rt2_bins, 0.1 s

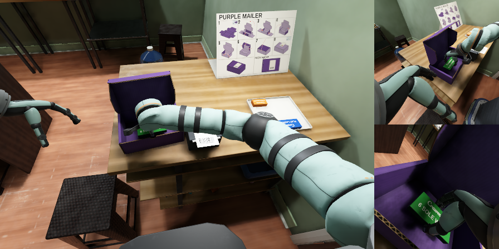R 538 49 857, -1 0 -100, 99 11 -1, 45, tips 12 10 104, 18 67 105, 3 68 106. L 436 259 1024, -42 -39 -82, -88 40 26, 81, tips 13 10 103, 18 -89 104, 3 -90 106. Base. Head -10 46. Camera 125 -12 1386, 61 -12 -79, -17 -99 2

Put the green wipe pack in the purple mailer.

0 128 128 125 128 128 128 159 128 128 128 128 128 128 128 128 128 128 128 128 128 128 128 0 128 128 128 128 128 128 128 128 128 128 128 128 128 128
